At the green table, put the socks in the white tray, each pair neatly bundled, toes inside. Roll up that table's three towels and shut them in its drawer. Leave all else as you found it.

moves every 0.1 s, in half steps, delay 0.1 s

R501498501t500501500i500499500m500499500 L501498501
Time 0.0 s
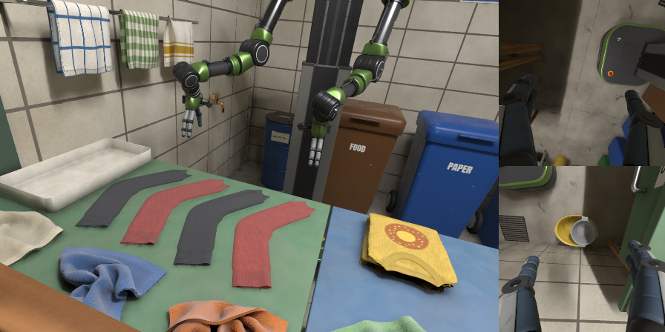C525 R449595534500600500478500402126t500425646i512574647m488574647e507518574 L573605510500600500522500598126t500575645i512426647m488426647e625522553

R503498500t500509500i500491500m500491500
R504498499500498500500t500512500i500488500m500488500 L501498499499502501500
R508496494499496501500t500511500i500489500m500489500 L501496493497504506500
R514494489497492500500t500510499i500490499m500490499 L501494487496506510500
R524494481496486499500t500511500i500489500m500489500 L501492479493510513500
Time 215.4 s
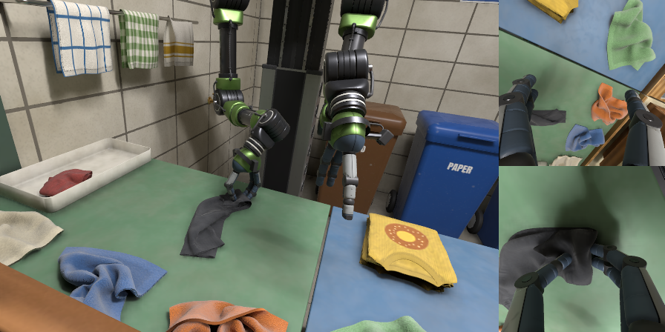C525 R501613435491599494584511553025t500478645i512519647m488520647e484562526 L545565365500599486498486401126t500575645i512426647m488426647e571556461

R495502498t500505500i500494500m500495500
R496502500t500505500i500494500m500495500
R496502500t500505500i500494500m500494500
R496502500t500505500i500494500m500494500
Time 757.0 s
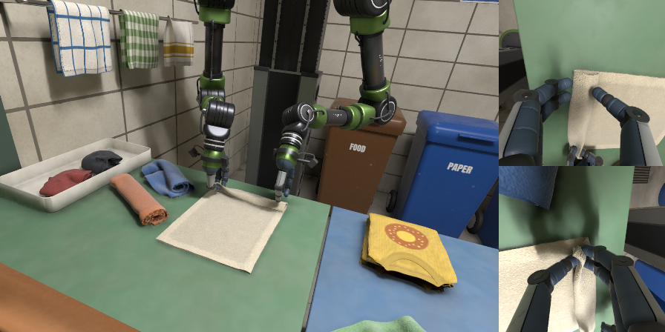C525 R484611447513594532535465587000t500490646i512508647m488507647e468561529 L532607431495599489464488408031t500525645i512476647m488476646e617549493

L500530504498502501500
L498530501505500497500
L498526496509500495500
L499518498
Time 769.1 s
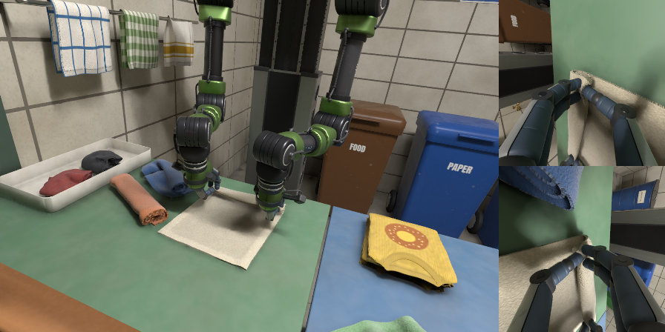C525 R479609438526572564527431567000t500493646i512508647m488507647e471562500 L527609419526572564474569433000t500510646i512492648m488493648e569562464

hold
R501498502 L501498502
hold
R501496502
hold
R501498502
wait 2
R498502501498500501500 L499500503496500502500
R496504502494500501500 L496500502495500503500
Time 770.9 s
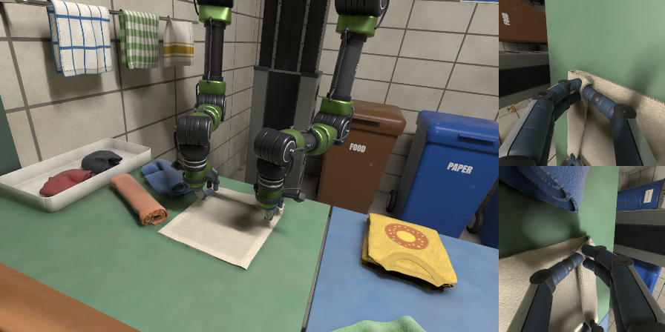C525 R478610438524575561528434570000t500493646i512508647m488507647e471562502 L526610419524576561472566430000t500510646i512492648m488493648e570562466

L499502498483500506500t500492496i500507496m500506496
L498502496472500510500t500501498i500498498m500497498
L497502495464500514500t500506500i500492499m500492499
L496498493459500517500t500507500i500491499m500492499
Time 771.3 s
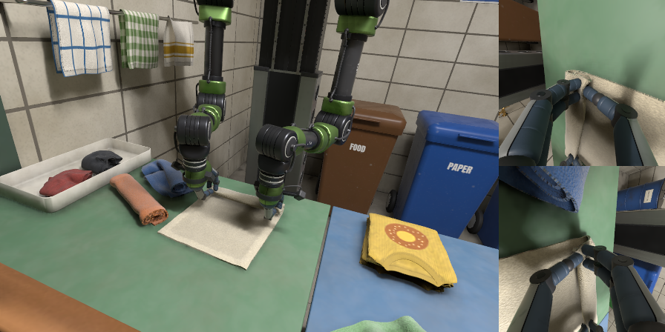C525 R478610438524575561528434570000t500493646i512508647m488507647e471562502 L526610418520584551469555422005t500512645i512490647m488490647e573562470

L495496491456500518500t500507500
R501498502 L495486491456500518500t500503500i500497500m500497500
L497478495453500518500
L501470502455500517500t500499500
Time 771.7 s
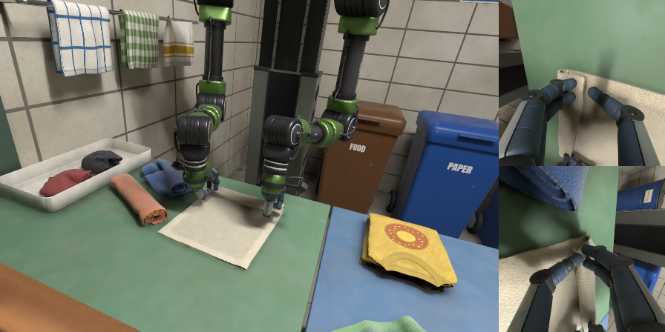C525 R478610438524575561528434570000t500493646i512508647m488507647e471562502 L525609416511595529465531412017t500518646i512484647m488484646e581562479

L506468512456500518500
L508472520463500515500
L512482528469500514500
L513492534476500510500
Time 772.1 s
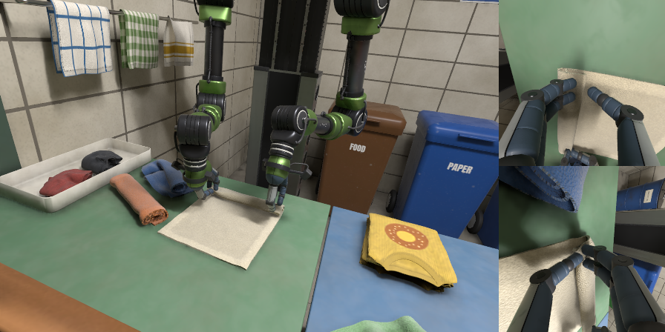C525 R479610438524575561528434570000t500493646i512508647m488507647e471562502 L525605417503600507463507407016t500517645i512484647m488484646e593559489

L515496537481500507500
L515498537487500505500
L513498534
L510500524496500502500
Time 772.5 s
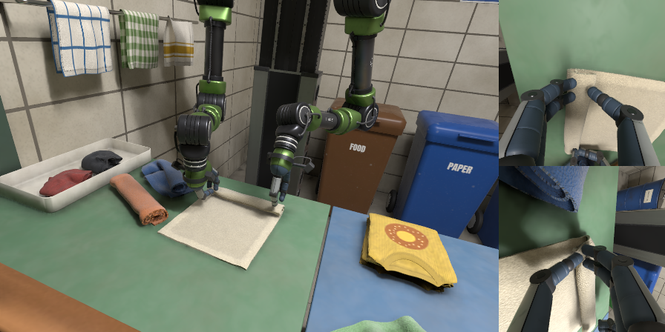C525 R478610438524575561528434570000t500493646i512508647m488507647e471562502 L528604423499600498463498407016t500517645i512484647m488484646e602555493

hold
hold
hold
hold
L502502508490500503500t500507500i500493500m500493500
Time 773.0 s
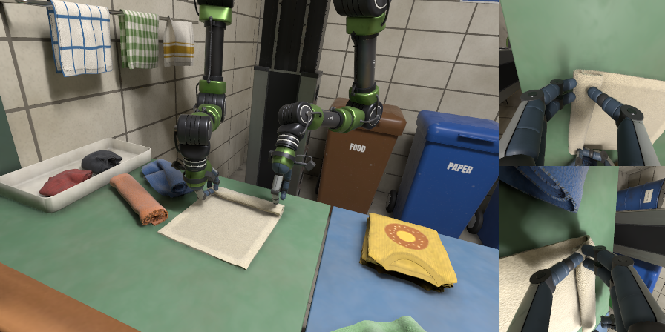C525 R478610438524575561528434570000t500493646i512508647m488507647e471562502 L528604424499600498463497407016t500517645i512484647m488484646e604554494

L502504512483500506500
L505512518480500508500
L506518515481500507500
L504528512t500501500
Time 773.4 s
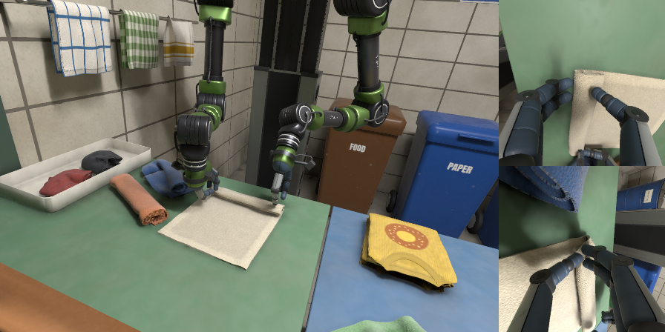C525 R479610438524575561528434570000t500493646i512508647m488507647e471562502 L529606426495599488464487408029t500524646i512477647m488477646e611551494

L500532504496500502500
L498532501502500499500
L499528498506500499500
L500518500506500499500
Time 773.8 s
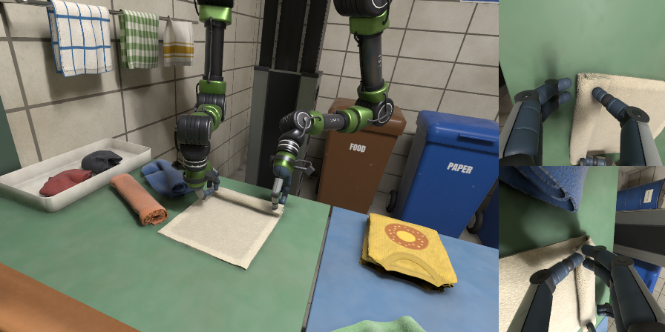C525 R478610438524575561528434570000t500493646i512508647m488507647e471562502 L529611426495599488464487408030t500524646i512477647m488477646e612551493

L500510500
hold
hold
L501502502t500501500
hold
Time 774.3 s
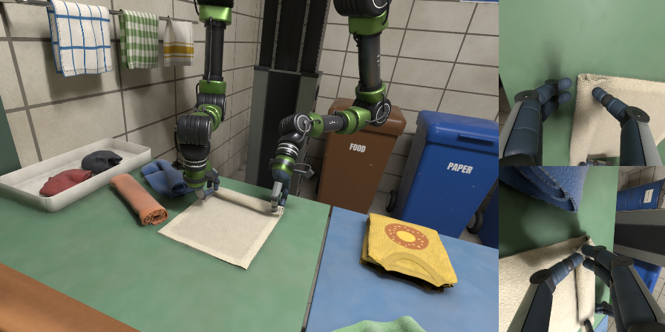C525 R479610438524575561528434570000t500493646i512508647m488507647e471562502 L529612426495599489464488408030t500524645i512477647m488477646e611552494

Lt500496500i500505500m500505500
L499500498502500499500
L498498496504500498500i500505500
Lt500496500i500505500m500505500
L499498498504500498500t500496500i500505500m500505500
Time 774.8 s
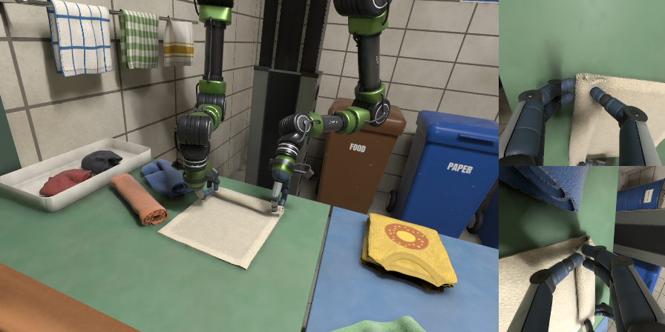C525 R479610438524575561528434570000t500493646i512508647m488507647e471562502 L528612425496599490464489407021t500520645i512482647m488482646e609552494

L499498498504500498500t500496500i500505500m500505500
L499496498505500497500t500496500i500506500m500505500
L500496500509500495500t500495500i500506500m500505500
L500498500511500494500i500506500m500505500
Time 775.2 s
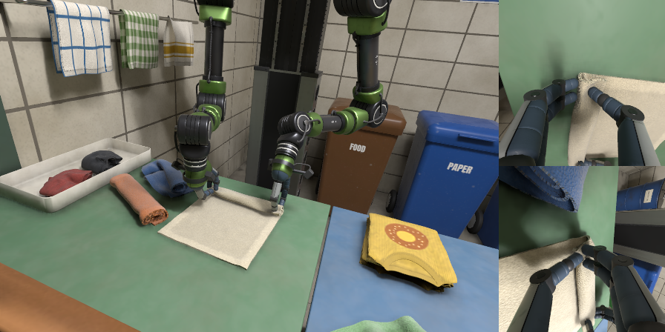C525 R479610438524575561528434570000t500493646i512508647m488507647e471562502 L528611425497600493463492407012t500517645i512488647m488487647e607553494

L500498500511500494500t500495500i500506500m500505500
Lt500495500i500507500m500506500
Lt500499500i500507499m500507499
Li500509498m500508499
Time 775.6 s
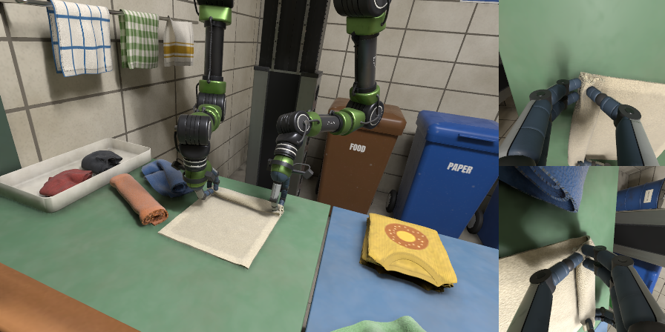C525 R478610438524575561528434570000t500493646i512508647m488507647e471562502 L528611425499600498463497407008t500516647i512492648m488490648e605554494

Lm500508499
L500500500m500508499
Lt500494498m500505498
Lt500489496i500508496m500507496
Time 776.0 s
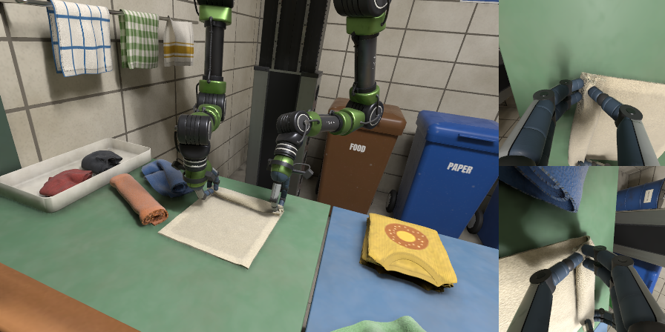C525 R479610438524575561528434570000t500493646i512508647m488507647e471562502 L528611425499600498463498407006t500518647i512494648m488494648e605554494

Lt500485494i500511494m500510494
Lt500485494i500512494
R501500502495500503500t500511495i500492496m500492496 Li500511495m500510495
R500500500487500505500t500502498i500499498m500499498
R499500498478500509500t500493499i500506499m500506499
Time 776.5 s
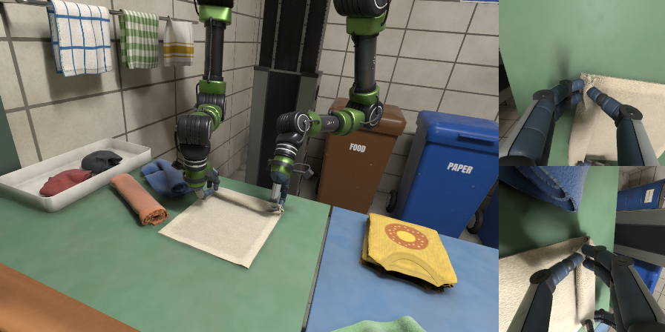C525 R479610438524577559529436571000t500493646i512508647m488508647e471562503 L528611425499600498463498407004t500516646i512495647m488495647e605554494

R497500495466500513500t500490499i500508499m500508499
R495498491461500516500t500490500i500508500m500509500
R494496489456500516500t500494500i500505500m500505500
R495488491455500517500t500498500i500502500
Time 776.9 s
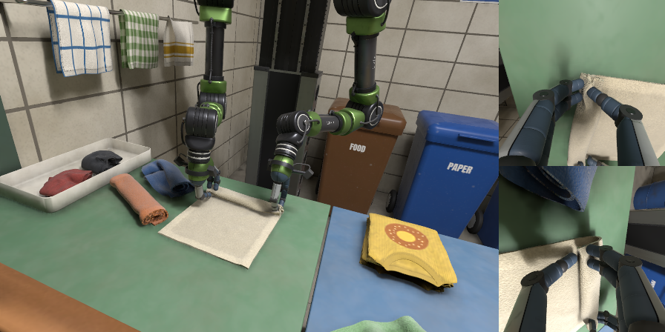C525 R478610436517589543533454582017t500483645i512516646m488516646e471562512 L528611425499600498463498407004t500516646i512495647m488495647e605554494

R496480493454500519500
R500472500454500519500i500499500
R502466508456500518500
R506468517460500514500
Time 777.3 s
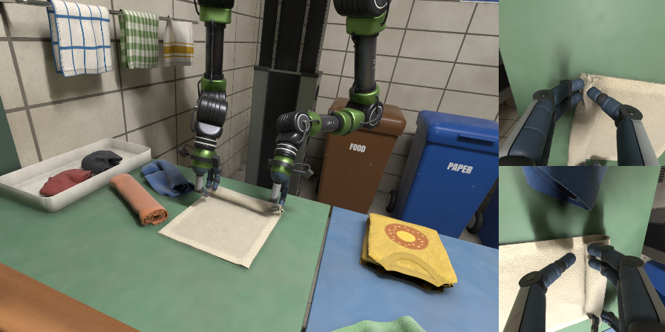C525 R477607434507598519536480591017t500482645i512516646m488516646e469561525 L528611425499600498463498407004t500516646i512495647m488495647e605554494

R508478525466500513500
R511488530473500509500
R514496536478500509500
R515498537485500506500
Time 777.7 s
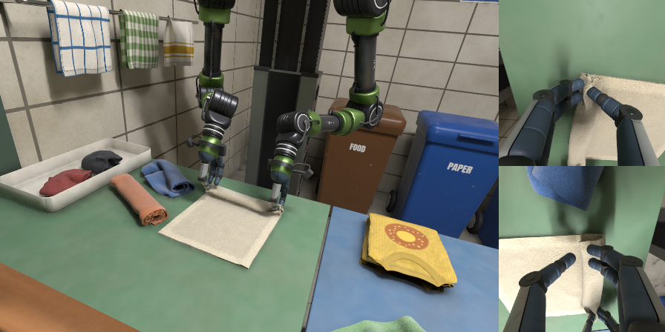C525 R479604438501600502537498593017t500482645i512516646m488516646e465559537 L528611425499600498463498407004t500516646i512495647m488495647e605554494

R514500536490500503500
R509500527
R506500515
hold
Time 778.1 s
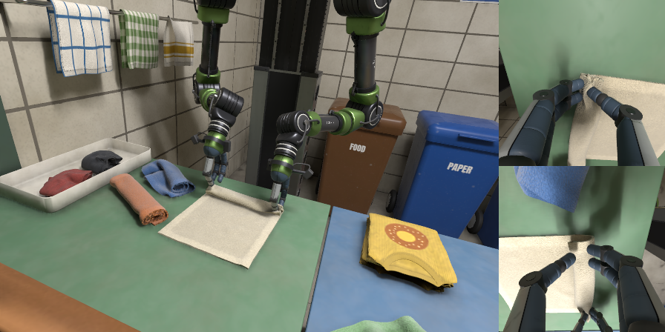C525 R480604443499600498537502593017t500482645i512516646m488516646e461557542 L528611425499600498463498407004t500516646i512495647m488495647e605554494

hold
hold
R506502508491500505500t500494500i500507500m500506500
R510504515481500507500t500493500m500507500
R512510519478500509500
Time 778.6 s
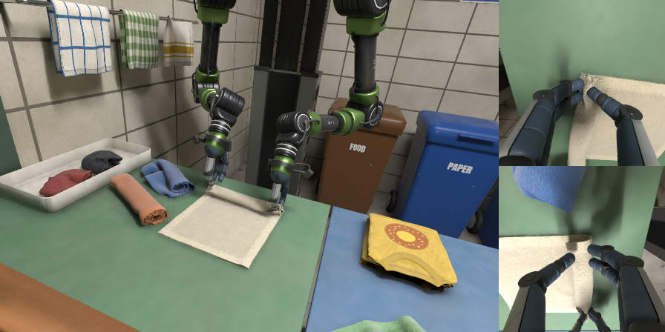C525 R481604444498600494537506593025t500478645i512520646m488520646e458556544 L528611425499600498463498407004t500516646i512495647m488495647e605554493

R509516518480500508500i500503500
R506526511488500504500
R503534505498500501500
R501536502505500497500
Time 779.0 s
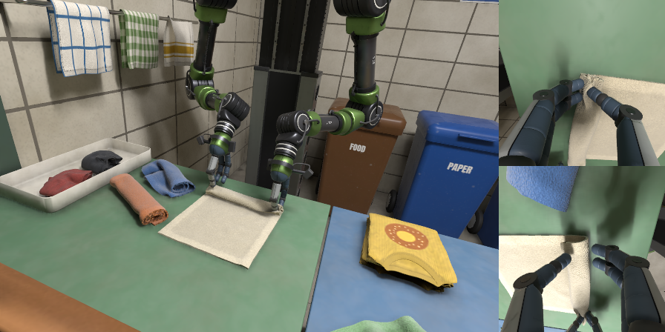C525 R482608446495599486537515592031t500475645i512523646m488523646e453554547 L528611425499600498463497407004t500516646i512495647m488495647e605554494

R501532497507500496500
hold
R500510500
hold
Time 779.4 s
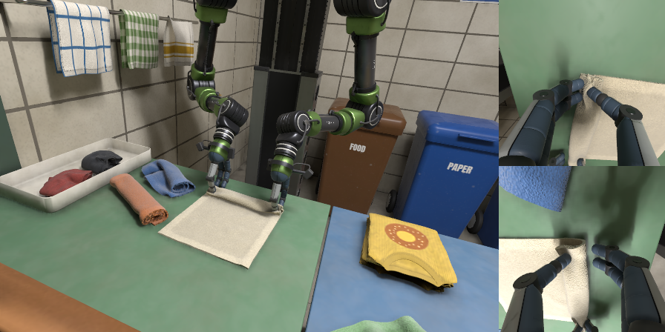C525 R482611446496599489537512592030t500476645i512523646m488523646e454554546 L528611425499600498463497407004t500516646i512495647m488495647e605554493

Rt500500501
R500504500
hold
R499502498503500501500t500505500i500496500m500495500
R498502496
R498500496504500500500t500505500i500496500
R498500496t500504500i500496500m500495500
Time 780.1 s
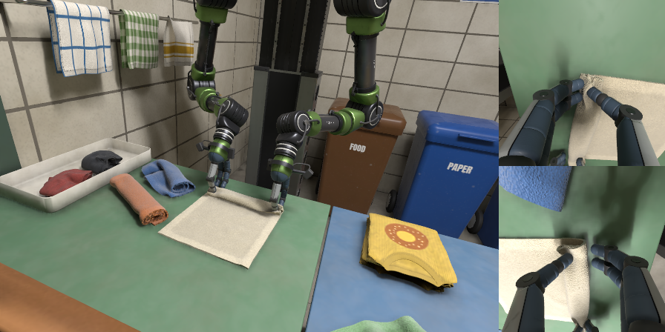C525 R482611445496599489537512592023t500480645i512520646m488520646e455555545 L528611425499600498463497407004t500516646i512495647m488495647e605554493

R498500496504500498500t500504500i500496500m500495500
R497500499505500497500t500504500i500496500
R497498499507500496500t500504500i500496500m500495500
R497498499510500497500t500504500i500496500m500495500
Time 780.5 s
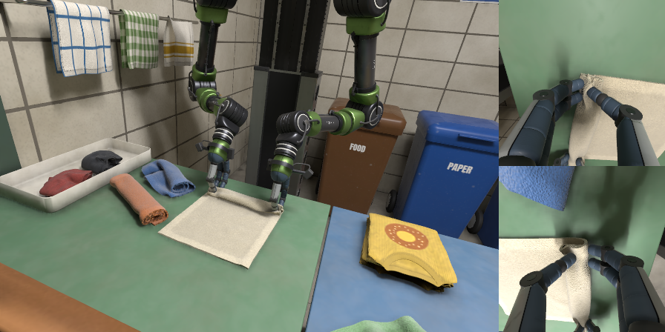C525 R482611445497600491537509592015t500484645i512516646m488515647e457555545 L528611425499600498463498407004t500516646i512495647m488495647e605554493

R499498498510500497500t500505500i500495500m500495500
R499498498512500496500t500505500i500495500m500495500
Rt500501500i500494500m500494500
R500500500505500497500i500494499m500493499
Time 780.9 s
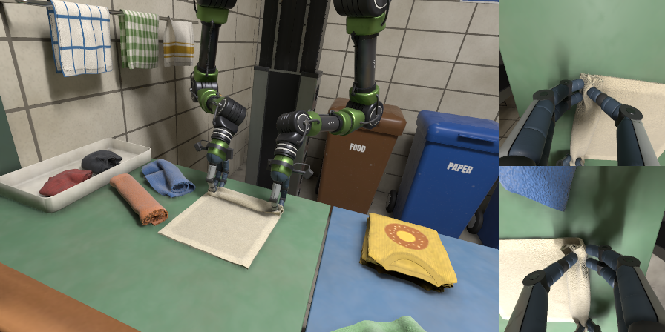C525 R482610444499600496537504593010t500486646i512513647m488512647e459556543 L528611425499600498463498407004t500516646i512495647m488495647e605554493

Rt500500499i500493499m500493499
Ri500493499m500492499
Ri500493499
Ri500493499m500492498
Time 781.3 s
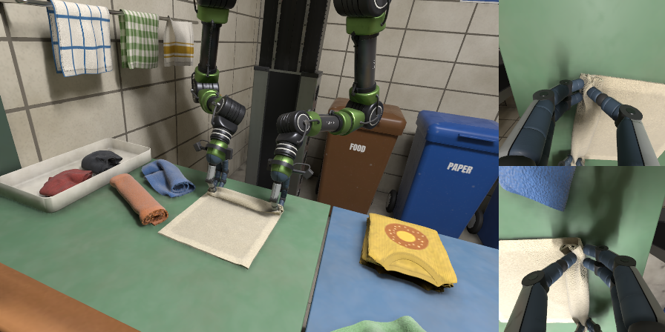C525 R482610444499600498537502593008t500483646i512509647m488507648e459556543 L528611425499600498463497407004t500516646i512495647m488495647e605554493

Rt500502499i500493499m500494498
Ri500493499
Rt500505498i500497498
R500502500502500499500t500509497i500494497m500492497 L500502500502500499500
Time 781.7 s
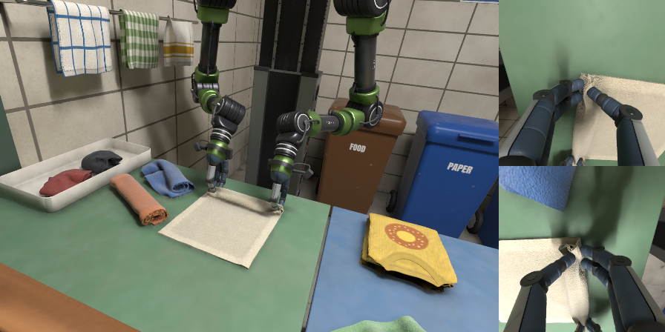C525 R482610444499600498537502593006t500482646i512505648m488505648e459556543 L528611425499600498463497407004t500516646i512495647m488495647e605554493

R498500501t500513495i500492495m500489495 L500500500504500498500
R498498501505500497500t500514495i500491496 L500498500506500499500
R498496501510500497500t500513495 L499494503510500497500
R498492501515500494500 L499492503515500494500
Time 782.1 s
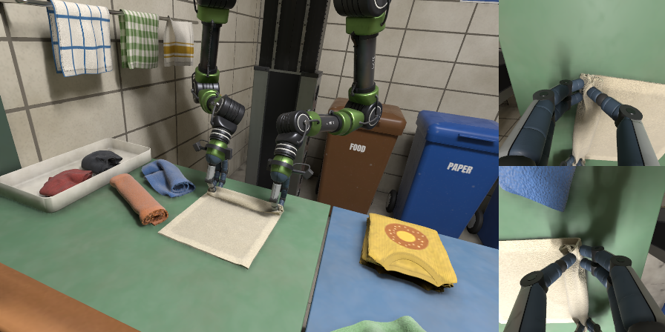C525 R482610445501600501537499593004t500483646i512504646m488503647e460557542 L528611425500600500463500407004t500516646i512495647m488495647e603555493

R496488502520500492500 L499488503520500492500
R495486503526500489500 L500486500526500489500
R496484500530500489500 L500484500532500488500
R496484500534500487500 L499484498536500486500
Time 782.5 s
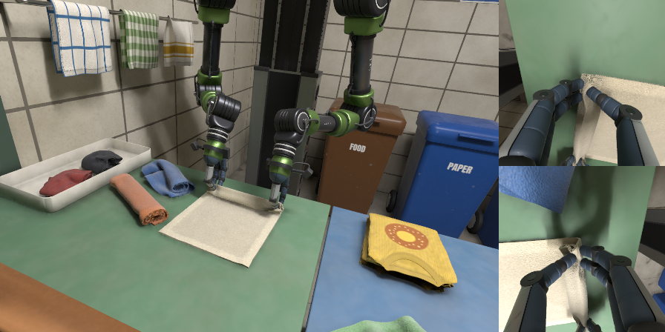C525 R481608445506599513537485592004t500483645i512505646m488504647e465559537 L528609426505599513464514408004t500515645i512495648m488495647e596557491

R496484497537500485500 L499484498537500485500
R496486497539500484500 L498484496537502485500
R497486495539500484500 L500486496537502485500
R497488495539500484500 L499490494539500484500
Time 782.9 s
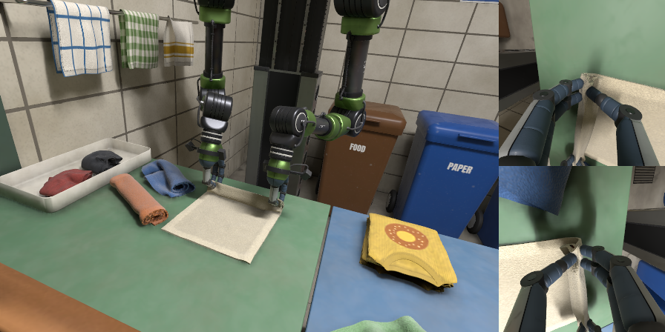C525 R481606445514593534535464586003t500484645i512505647m488504648e469561526 L528606425513593533465536413003t500515645i512494648m488494647e586561484

R497490495537500485500 L499492494539500484500
R497494495539500484500 L497494495539500484500
R497498495541500483500 L499498494541500483500
R496502493543500482500 L499502494543500482500
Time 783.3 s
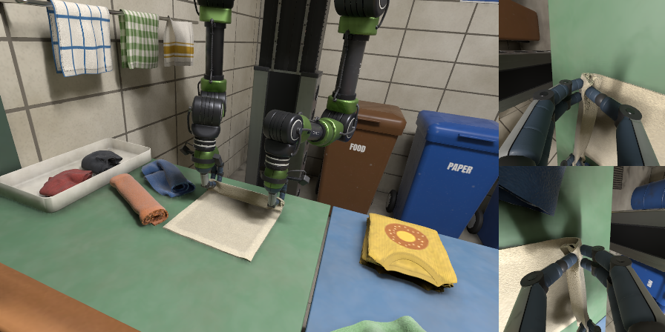C525 R481605444522582553530443576003t500484645i512505647m488504648e471562513 L528605425521582553470557424003t500514645i512494648m488494647e576562474

R496504493543500482500 L498504492544500482500
R496504493541500483500 L496504493541500483500
R495506491537500485500 L497504490537500485500
R494504488530500489500 L495504487528500490500
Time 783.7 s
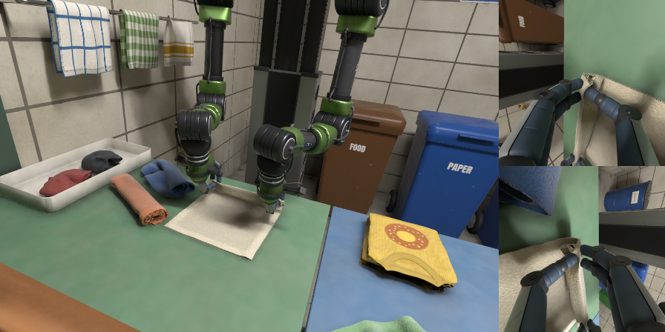C525 R480605443529565570524424560003t500485645i512505647m488504648e471562501 L528606424528565571476576439003t500514645i512494648m488494647e568562464

R492504484520500492500 L494504483520500492500t500489496
R491502478513500495500 L491504478513500495500
R488502472 L490502472
R488502468500500500500 L488502468500500500500
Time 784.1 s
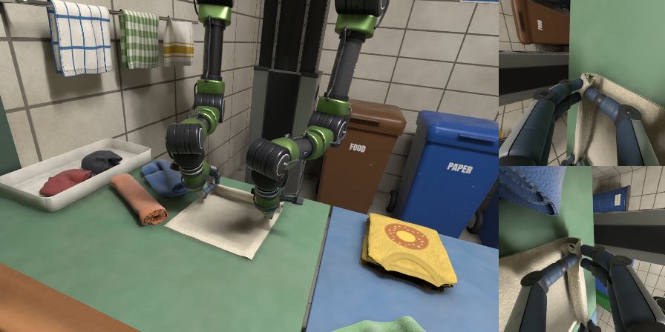C525 R479606440531556577521417552003t500485645i512505647m488504648e470561493 L526606420530557577479582447002t500513645i512494648m488494648e564561457

R486502469493500504500 L488502468492500502500
R487504471481500507500 L489506470483500506500
R490508476474500511500 L490508476473500509500
R494510485471500513500 L494510485472500510500
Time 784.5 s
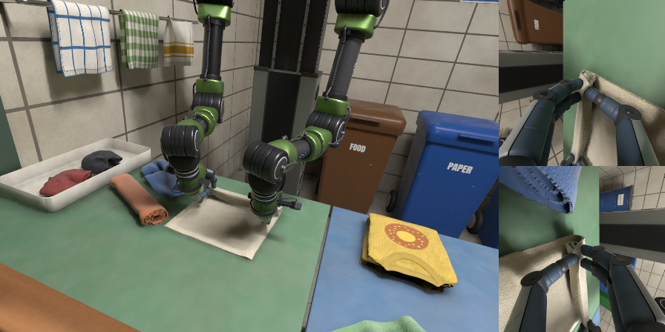C525 R477607435529563572523422558002t500485645i512505647m488504648e470560491 L524607415528563573477578442003t500514645i512494648m488494647e562561455

R496510493472500512500 L497508495472500510500
R499506498478500509500 L499506498478500509500
R500504500483500506500 L498504501483500506500
R502502499488500504500 L500502500488500504500
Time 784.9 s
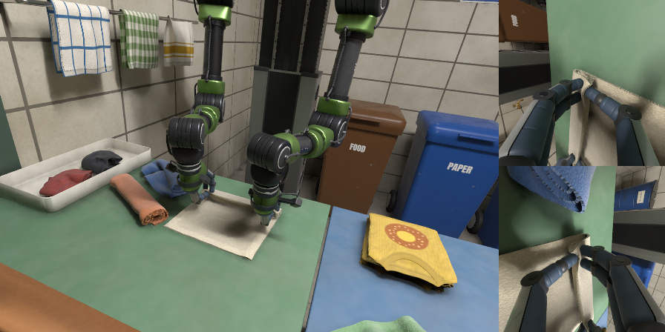C525 R476608433525573563527432568002t500485645i512505647m488503647e470561496 L523609414525573563473568432003t500514645i512494648m488494647e565561460

L500502500493500504500
R501500502 L501500502
R501500502498500501500
hold
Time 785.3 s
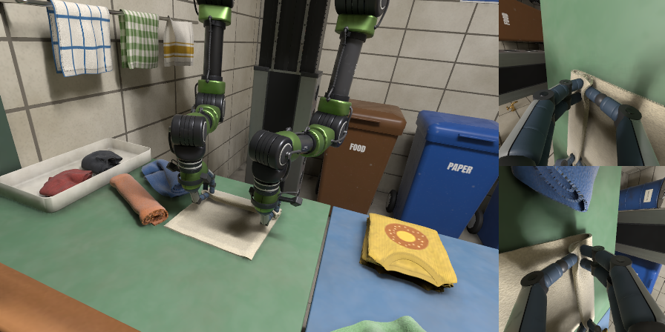C525 R476609433525575561528434570002t500485645i512505647m488503647e470561498 L523609414524575561472566430003t500514645i512494648m488494647e566562461

hold
R500500500493500504500 L500500500492500502500
R499502498483500506500t500508498i500496498m500496497 L499502498483500506500t500492497i500506496m500505497
R498502496470500511500t500502499i500505499m500505498 L497502495470500511500t500498499i500497498m500497498
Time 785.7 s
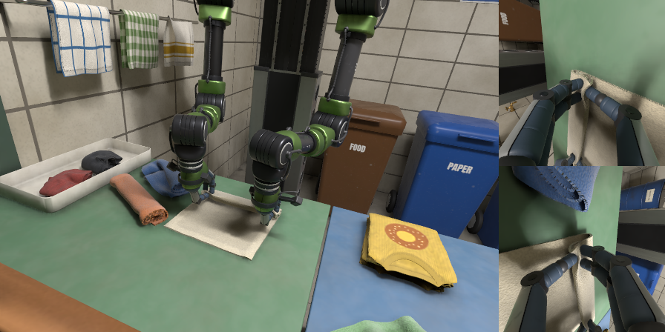C525 R476609433523578559529437572003t500484645i512505647m488503647e470562499 L523609413523578559471563428003t500514645i512494648m488494647e567562463

R497502495461500516500t500499500i500510500m500512499 L497502495463500515500t500502500i500490499m500491499
R495498491456500518500t500498501i500510500m500512500 L495498491456500516500t500503500i500490499m500491499
R497492490456500518500i500509500m500511500 L495494491454500519500t500504501i500491500m500492500
R497482490453500518500i500505500m500505500 L495484491454500519500t500502500i500496500m500496500
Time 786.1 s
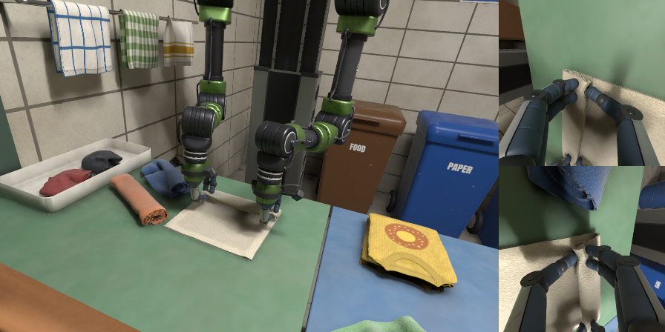C525 R475609431516591539534458584015t500483646i512515646m488515646e471562509 L522610411516590540467543416015t500517645i512484646m488485646e573562471

R498474496453500518500i500501500m500501500 L498474496452500520500i500499500m500499500
R503468505453500518500 L503466505453500518500i500501500m500501500
R506466515457500518500 L506466515456500516500
R510474524464500514500 L510474524464500514500
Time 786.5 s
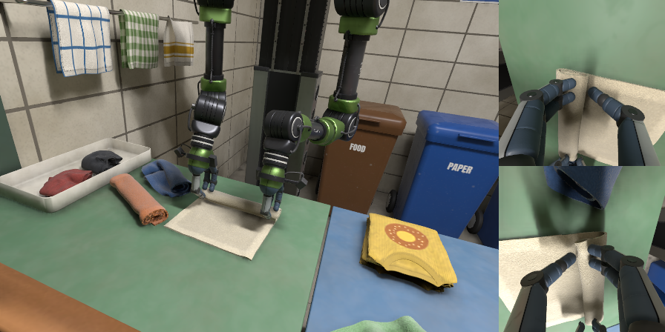C525 R475605430506599515537484592017t500483646i512517646m488517646e470562523 L522606411506599515464516408017t500518645i512483646m488484646e583561481

R510484528472500512500 L511484530472500512500
R514492536478500509500 L514492536478500509500
R516496539483500506500 L516496539483500506500
R517498541488500504500 L516498539489500506500
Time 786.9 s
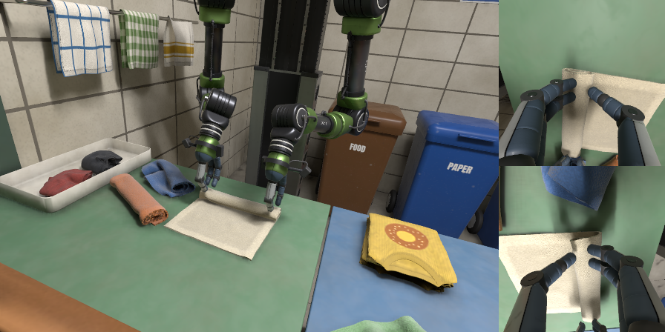C525 R477603435500600501537499593017t500483646i512516646m488517646e466559534 L524604416500600501463501407017t500518645i512484646m488484646e594558489

R514500536492500502500 L514500536493500504500
R508500525 L510500524
hold
hold
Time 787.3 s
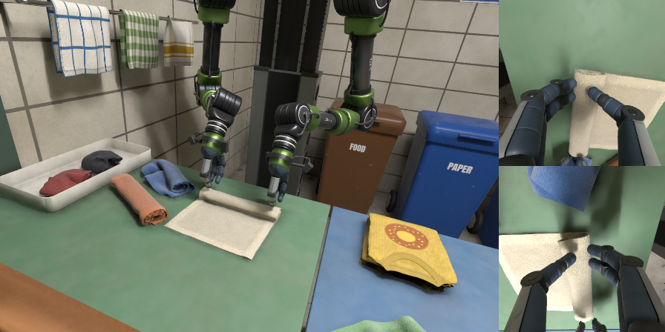C525 R479603439499600497537503593017t500483646i512516646m488517646e463558540 L526604420499600497463497407017t500518645i512484646m488484646e600556492

hold
hold
R503502505493500504500t500492499i500508500m500508500 L500502504492500502500t500508500i500492500m500492500
R505506509483500506500 L502506508483500506500
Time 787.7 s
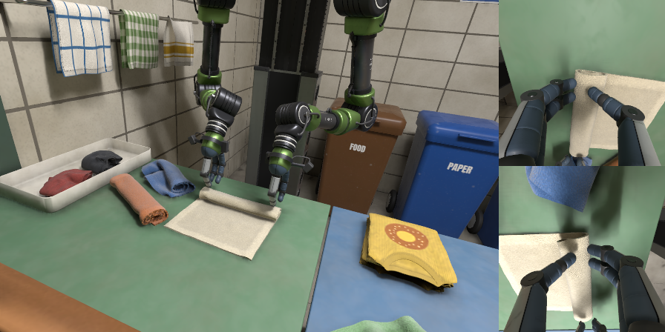C525 R479603439499600497537503593019t500481646i512517646m488518646e463558540 L526604420499600497463496407019t500519645i512483646m488483646e600556492

R506514512480500508500 L503514510480500508500
R506522511481500507500t500497500 L503520510481500507500
R504530507487500505500 L501528506487500505500
R502534504 L501534502
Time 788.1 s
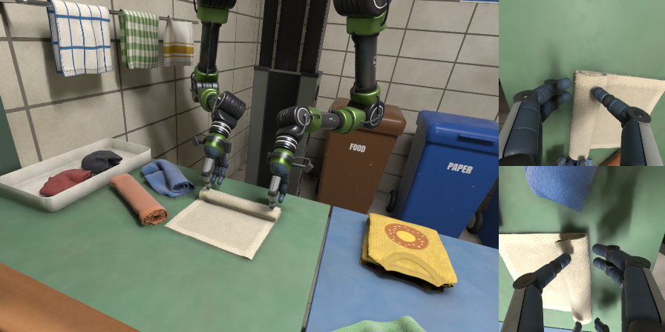C525 R480606441495599487537514592032t500475645i512524646m488524646e458555545 L526606421495599487464486408032t500525645i512476646m488476646e607553493

R500534500 L500536500
R500530500 L499530498
R500520500 L500520500
L500510500
